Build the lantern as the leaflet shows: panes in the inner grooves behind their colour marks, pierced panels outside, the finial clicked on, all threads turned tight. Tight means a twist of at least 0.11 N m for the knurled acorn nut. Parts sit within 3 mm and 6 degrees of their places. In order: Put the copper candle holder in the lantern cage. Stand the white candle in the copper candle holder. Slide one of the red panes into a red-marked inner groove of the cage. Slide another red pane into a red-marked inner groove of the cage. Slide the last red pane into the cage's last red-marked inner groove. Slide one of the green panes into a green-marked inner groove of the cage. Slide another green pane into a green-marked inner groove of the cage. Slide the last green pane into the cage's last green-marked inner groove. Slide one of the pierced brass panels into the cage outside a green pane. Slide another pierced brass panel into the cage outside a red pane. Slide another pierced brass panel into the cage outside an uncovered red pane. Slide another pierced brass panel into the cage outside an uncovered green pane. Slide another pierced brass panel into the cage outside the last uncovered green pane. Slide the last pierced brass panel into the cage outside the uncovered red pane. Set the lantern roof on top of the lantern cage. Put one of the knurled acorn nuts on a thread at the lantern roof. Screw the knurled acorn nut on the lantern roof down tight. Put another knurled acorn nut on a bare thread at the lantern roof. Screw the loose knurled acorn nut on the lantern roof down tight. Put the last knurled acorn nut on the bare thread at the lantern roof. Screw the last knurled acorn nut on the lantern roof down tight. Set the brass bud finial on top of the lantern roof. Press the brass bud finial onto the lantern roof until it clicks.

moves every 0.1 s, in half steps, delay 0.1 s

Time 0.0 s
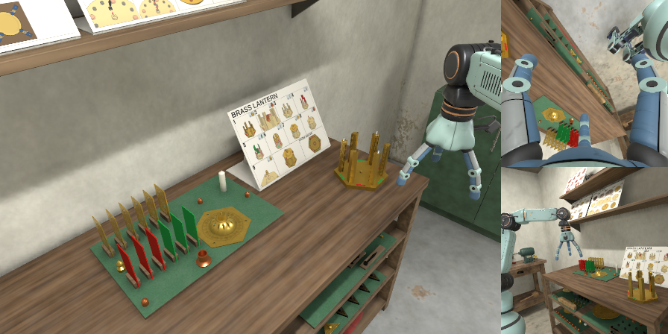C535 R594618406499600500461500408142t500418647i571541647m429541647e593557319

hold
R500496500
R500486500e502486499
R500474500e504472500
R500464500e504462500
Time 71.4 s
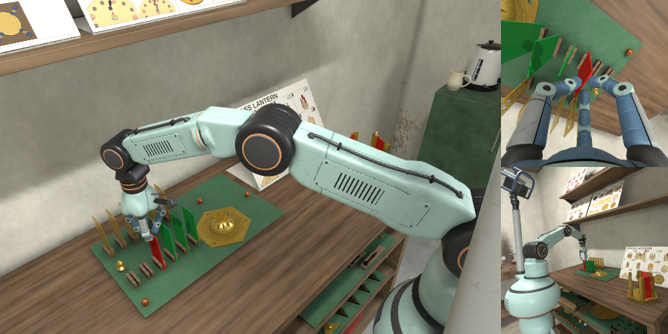C535 R423660411500600500428500431011t500488647i512507647m487507647e502577382

Rt500501500i496497500m505498500
Rt500500499i500499500m505497500
Ri501500499m505496499
Rt500506497i495496497m505496497
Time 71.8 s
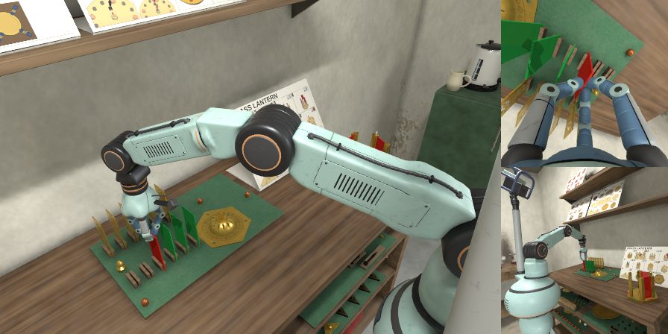C535 R423661411500600500428500431005t500489647i509506647m492506647e502577382

Rt500515493i484491491m513491490
Rt500522488i476486483m521486482
R500498500t500523486i477485482m523485480
R498486501
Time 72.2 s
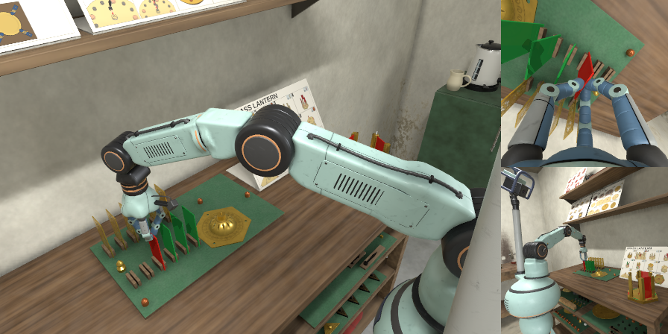C535 R423661411500600500428500431000t500492646i506505645m495505646e502577382

R498474501t500521487m522484481
R500468500
R500470500
R500482500
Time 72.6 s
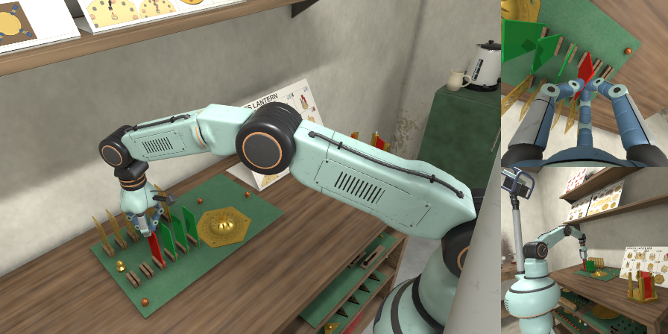C535 R423657411500600500428500431000t500492646i506505645m495505646e502576382

hold
R500500500i479484482
hold
R500498500
R502488499500504500500
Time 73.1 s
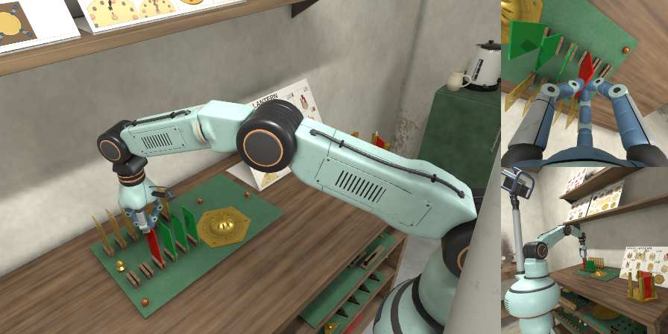C535 R423654411500600500428500431000t500492646i506505645m495505646e502575382

R505474498501508502500
R509448496501518502500i479483482m521483481
R511424495500526500500
R517406495499534498500
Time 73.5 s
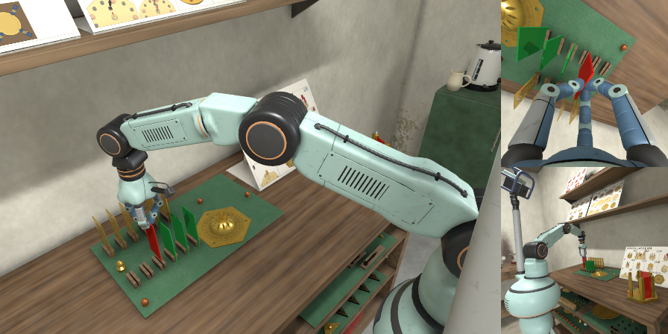C535 R424648411499600500423500436000t500492646i506505645m495505646e504570381

R525400498500538500500
R541404508500542500500
R558414518499546498500
R575436532497548499500
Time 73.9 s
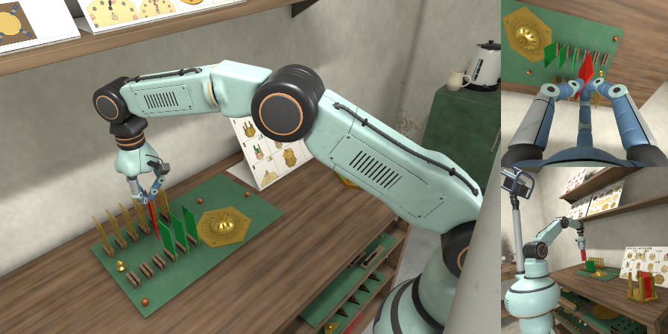C535 R429627411499600500408500461000t500492646i506504645m495504646e511557380

R587460543498546501500i480482482m521482481
R593480548500542500500
R594494550499538498500
R595500552499536498500
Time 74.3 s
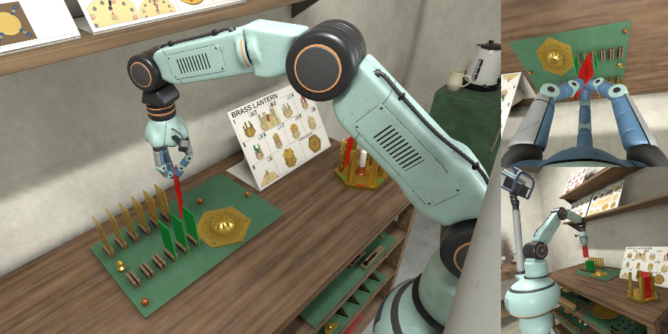C535 R450618421499600500400499498000t500492646i506504645m495504646e529539382

R595498552499536498500
R597498551499538498500
R597500551502538499500
R595500552502538499500
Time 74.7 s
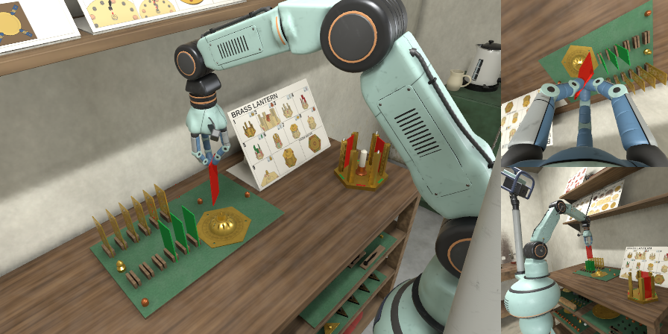C535 R469617431499600499403499523000t500492646i506504645m495504646e538532383

R595498552499536498500
R595500552499536498500i481482483m520482482
R593500553499538498500
R594500550499538498500
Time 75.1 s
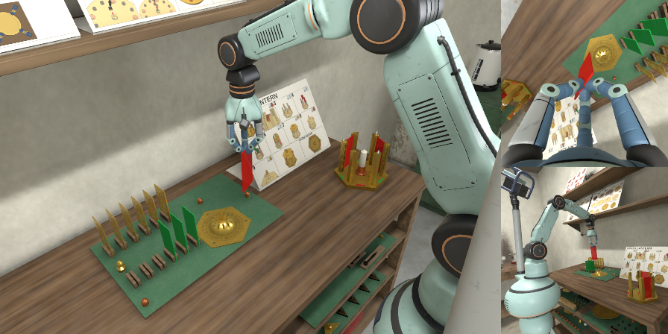C535 R490618443499600499413499549000t500492646i506504645m495504646e549527385

R594498550501536497500
R595500552501536497500
R596500554500538500500
R595500552500538500500
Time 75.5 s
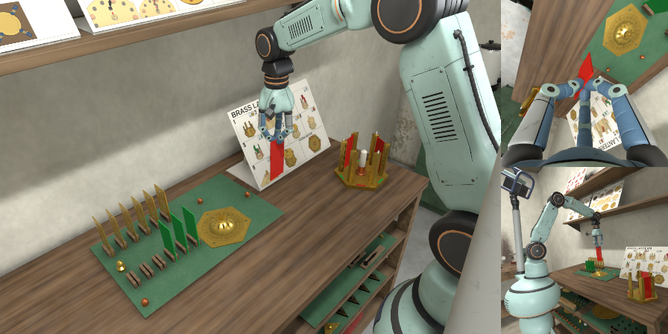C535 R511618455499600499431500572000t500491646i506504645m495504646e557525387

R595498552499538498500
R595498552501538497500
R595500552501536497500
R595500552499536498500
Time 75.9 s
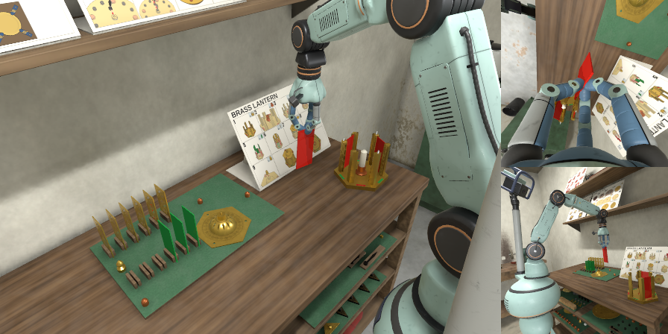C535 R532617466499600499454501589000t500491646i506504645m495504646e564525391

R595500552499538498500t499522486i482482483m519482482
R593500553501538497500
R593500553501536497500
R595500552499538498500
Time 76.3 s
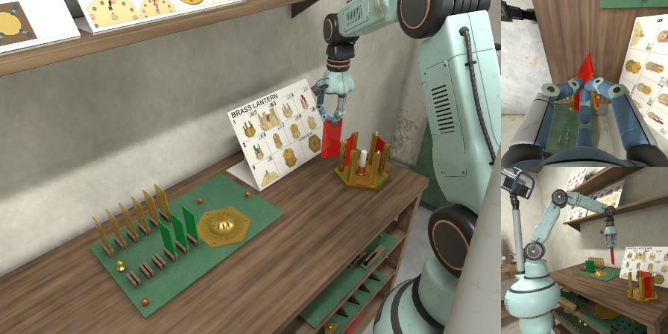C535 R555617480499600498485501599000t500491646i506504645m495504646e572528400

R595500552500538500500
R592500551502536499500
R587504549501534497500i483481484m519482483
R570516539499528498500
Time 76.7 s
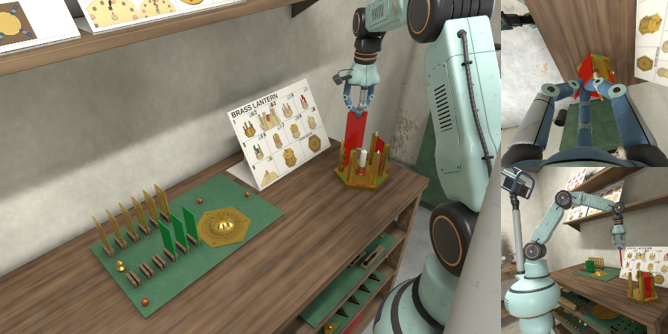C535 R574617490499600498509502600000t500491646i506504645m495504646e578532406

R547530527500518500500
R524534514502510499500
R511530504
R502516499
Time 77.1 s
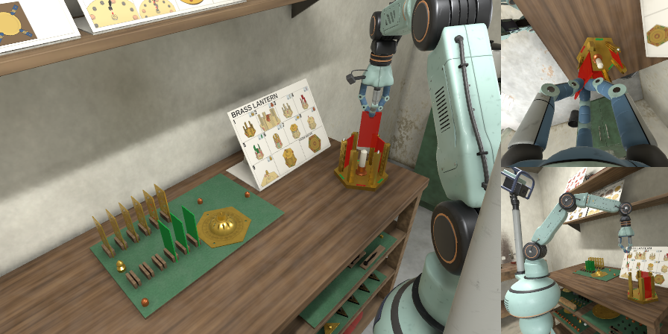C535 R585623496499600498525502597000t500491647i506504645m495504646e582538413

hold
hold
Rt499522486m518482483
hold
R501502502500502500500
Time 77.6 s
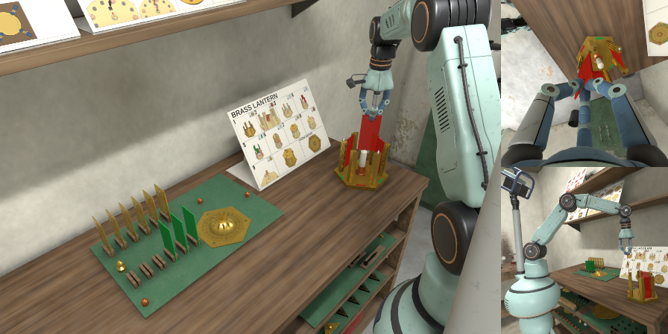C535 R585625496499600498525502597000t500491647i506504645m495504646e582538413

R502506505498504501500
R503506507
R502504504501502502500t499522486i484481485m517482484
hold
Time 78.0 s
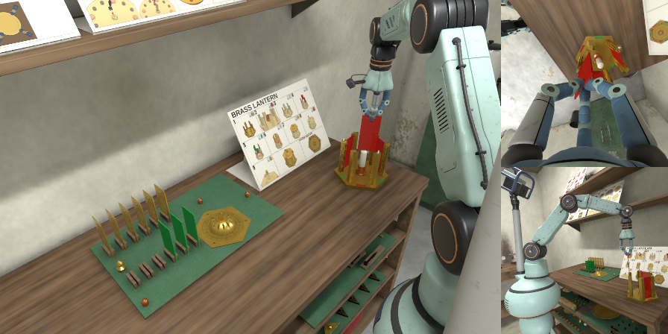C535 R586626497499600498527503596000t500491647i506504645m495504646e583539415

hold
R500500500
R500502500
R502506499
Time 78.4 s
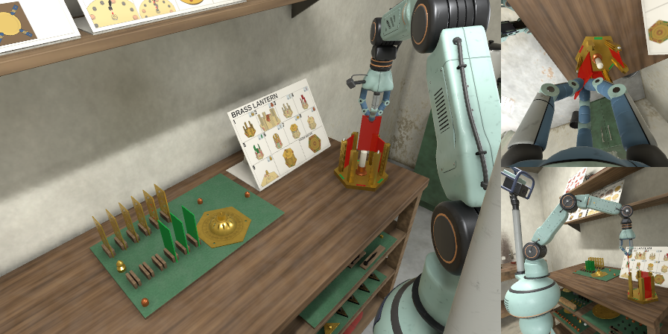C535 R586626497498600498527502596000t500491647i506503645m495504646e583539414

R502508499
R500508500
R500508500t499523486i485481485m517482484
R500510500
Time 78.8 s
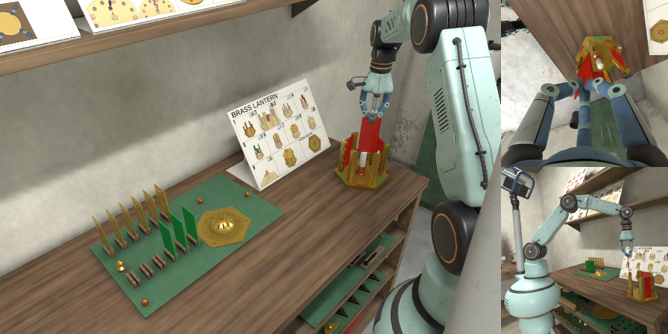C535 R586628497498600498527502596000t500491647i506503645m495504646e583539415

R500508500
hold
Rt499523485m516482484
Rt499523485
Rt499523485i486481485
R500506500t499523485
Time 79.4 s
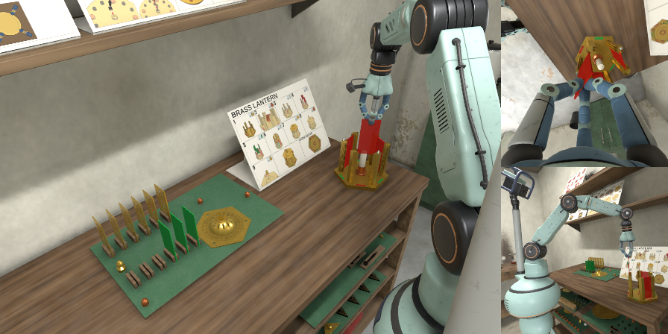C535 R586629497498600498527502596000t500491647i506503645m494504646e583540415

R500514500t499523485
R500530500t499523485
R500546500t499523486m516481485
R500554500t499523486
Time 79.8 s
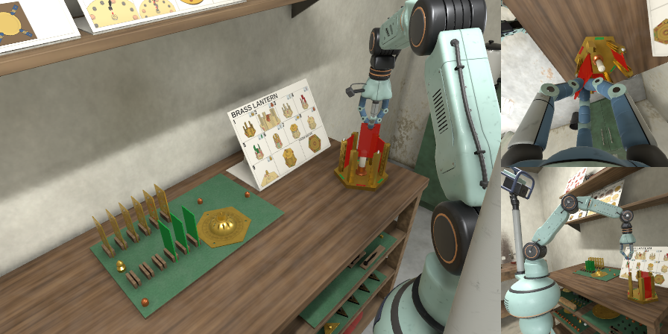C535 R586634497498600498527502596000t500491647i506503645m494503646e583541416

R500556500t499523486
R500558500t499523485
R500558500t499523485i486481486m515481485
R500558500t499523485
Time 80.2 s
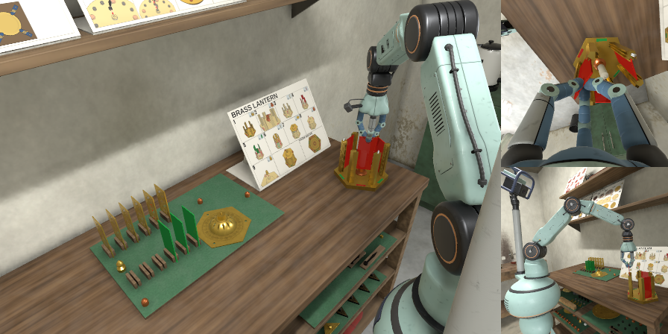C535 R586648497498600498527502596000t500491647i506503645m495503646e583546421

R500558500t499524485
R500548500t499524485i487481486
R500534500t499524485
R500518500t499524485
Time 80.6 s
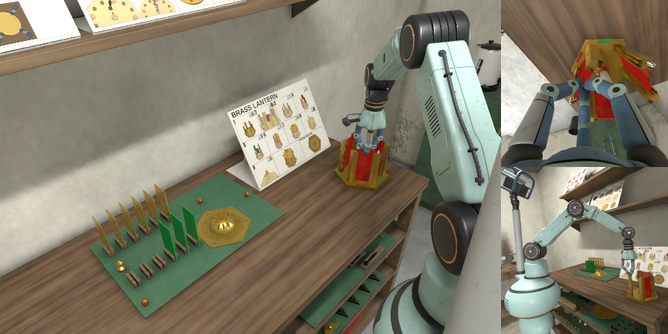C535 R586658497498600498527502596000t500490647i506503645m495503646e583550424

R500508500t499524485
Rt499524485
Rt499524485
Rt499524485
R500500500498498501500t499513493i492492494m509491493
Rt500501500i499500500m501500500
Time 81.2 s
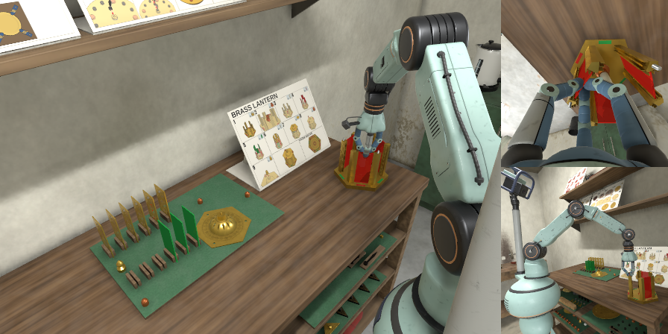C535 R586660497498600498527502596000t500490647i506503645m495503646e583551425

R500500500500500500500t500498500i502501500m498501500
Rt500496500i504501500m496501500
Rt500495499i506502499m493503499
Rt500495499i507503500m493503499
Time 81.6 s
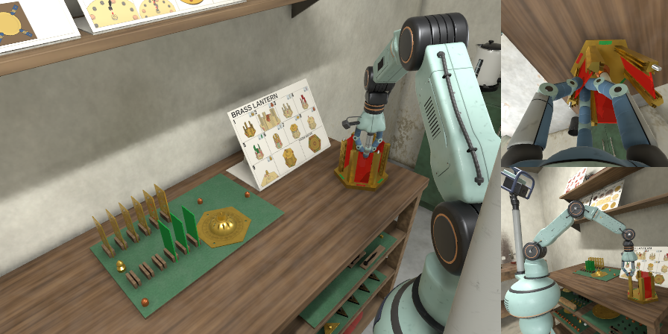C535 R586660497498600498527503596005t500487647i509505645m492505646e583551425

Rt500498500i505503501m494503500
Ri502501501m498501501
Rt500501500i500500501
hold
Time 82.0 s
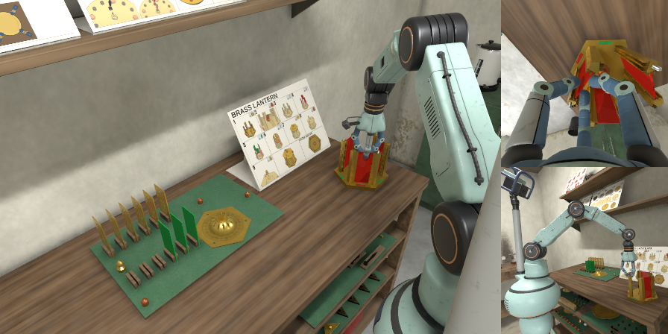C535 R586660497498600498527503596016t500484647i514508646m486508646e583551425

R500492500
R500480500
R499464498
R497452497
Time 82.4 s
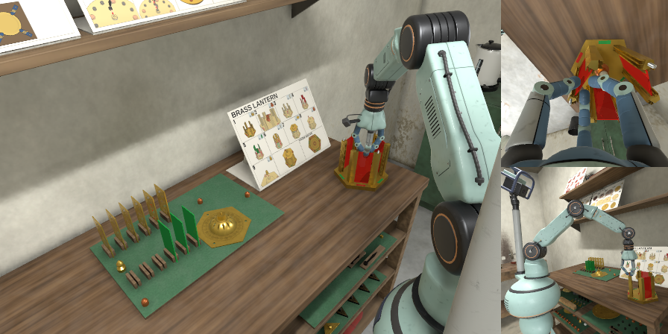C535 R586657497498600498527503596015t500484647i514507646m486508647e583550424

R481456491500502500500t500499500i501501500m499501500
R455470478500504500500
R431484467500508500500
R411494456500510500500t500499500
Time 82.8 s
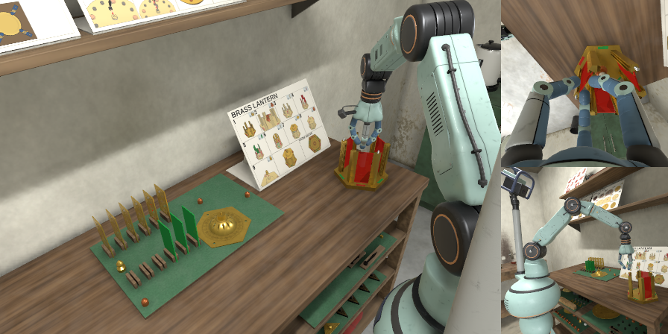C535 R577648493498600498530502595017t500484647i515508646m486509647e579543418

R404498451500510500500
R401498449500508500500
R402498451500508500500
R401500449498510501500
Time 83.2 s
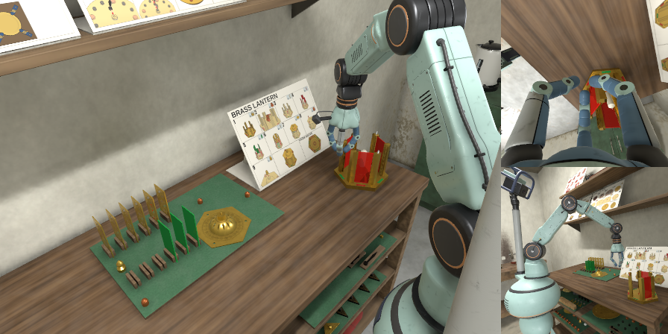C535 R558648483498600499536502593018t500483647i515508646m486509647e571538412

R401500449498510501500
R402500451500510500500
R402500451500510500500
R402500451498510501500
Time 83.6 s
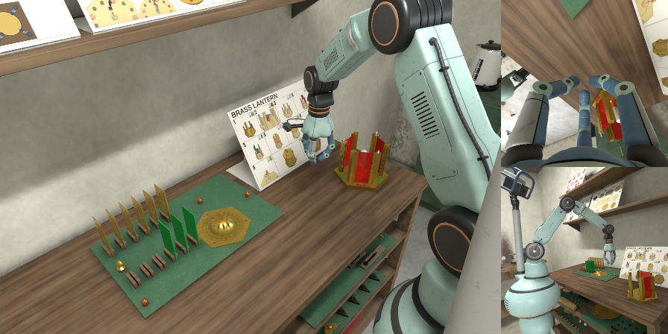C535 R536648472499600499543501590018t500483647i515508646m486509647e562535406

R402498451499510503500
R402498451501510502500
R402498451500508500500
R399500450500508500500
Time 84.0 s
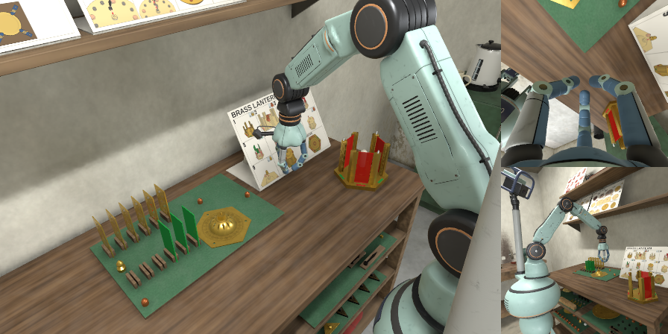C535 R514648461499600499550501587018t500483647i515508646m486509647e553535401

R402500451501510502500
R402500451501510502500
R403500453498510501500
R402500451498510501500
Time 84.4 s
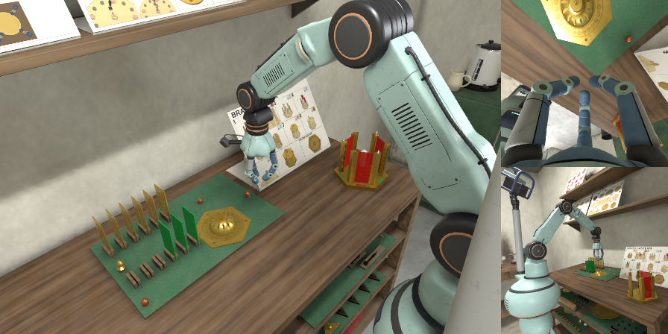C535 R493648450499600500556501583018t500483647i515508646m486509647e543537396

R402500451501510502500
R402500451501510502500
R399498450500510500500
R402500451500508500500
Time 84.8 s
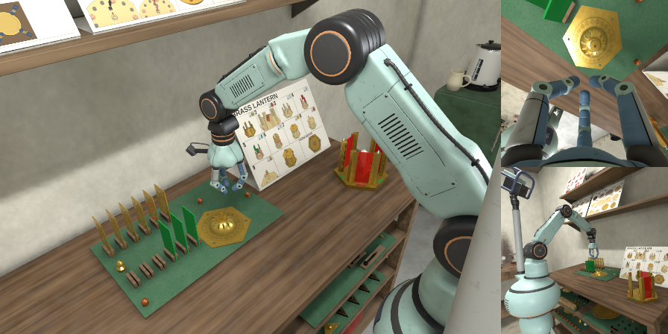C535 R471648439499600500562501578018t500483647i515508646m486509647e533542393

R402500451501508502500
R400500452501510502500
R400500452500510500500
R402500451500510500500
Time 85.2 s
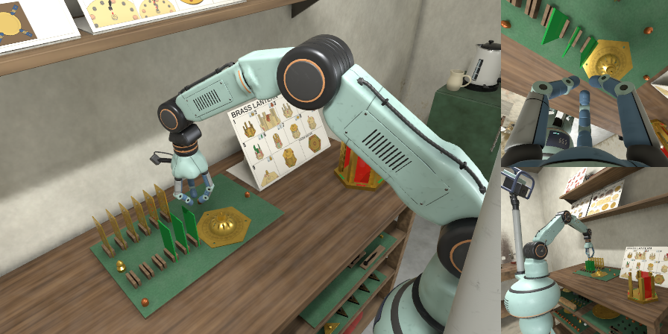C535 R449647428500600500568500574018t500483647i515508646m486509647e521550389

R413510457499508503500
R435524467499506503500
R461532480501504502500
R481534491
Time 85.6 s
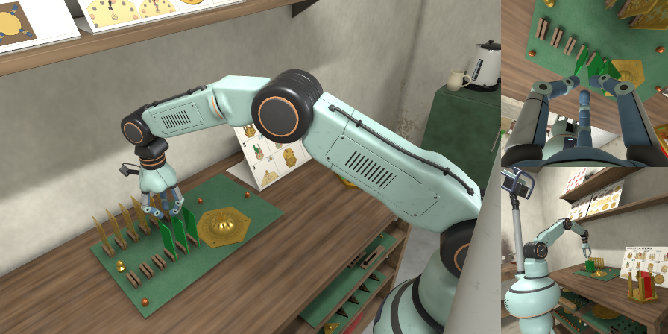C535 R433651420500600500572500570018t500483647i515508646m486509647e510563386

R493524499
R498510501
hold
hold
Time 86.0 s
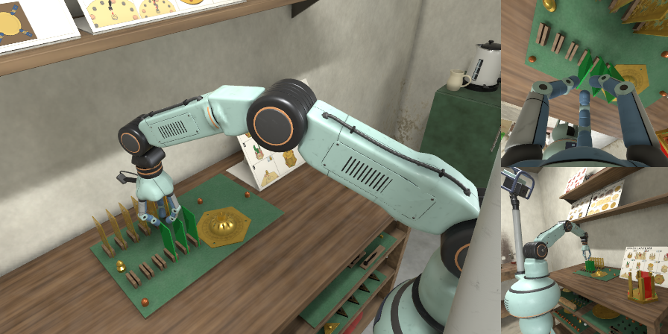C535 R431655419499600500572500570018t500483647i515508646m486509647e507567385

R500508500
R499514503499502498500
R499522503
R499524503t500505500i496498500m504497500
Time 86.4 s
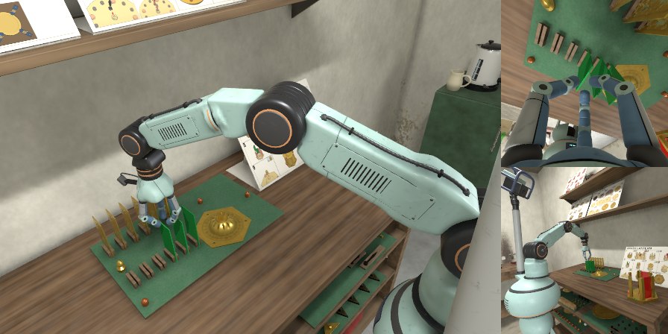C535 R431657419500600500572500569018t500483647i515508646m486509647e507568385

R500522500
R500516500t500505500i496498500m504497500
R500508500t500505500i496497500m505497500
Rt500505500i496497500m505497500
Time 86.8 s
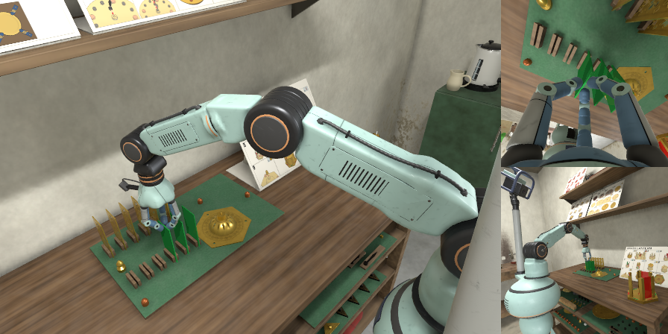C535 R431661419500600500572500569008t500488647i511506647m489506647e506571386

Rt500499500i495497500m505497500
Rt500499499i500500499m506496499
R498502501t500510495i490494493m510493493
Rt500519491i481489486m519489485
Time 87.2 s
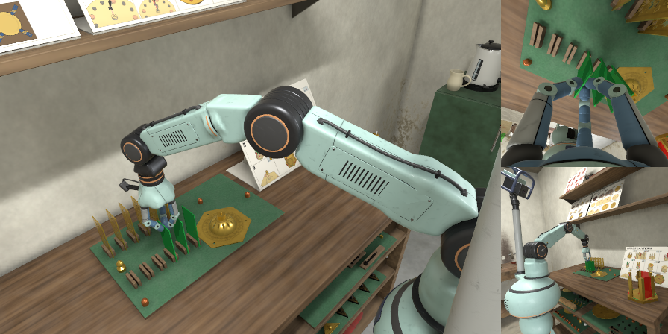C535 R431661419500600500572500569003t500488647i508505647m494504648e506571386

R500500500t500523486i475485480m524485478
R500498500t500521487m523485480
R500486500i477486481
R500474500m522485481
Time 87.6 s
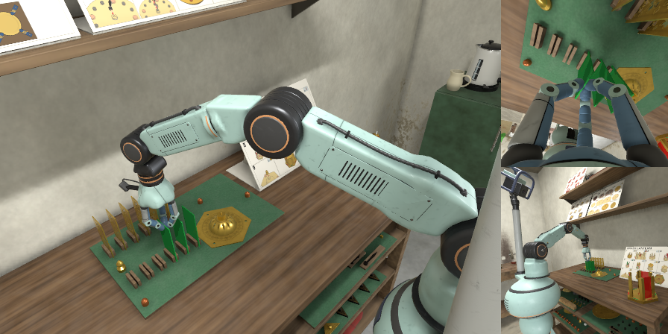C535 R431661419500600500572500569000t500492646i506504645m495504646e506571386

R500468500
R502472499
R500482500
hold
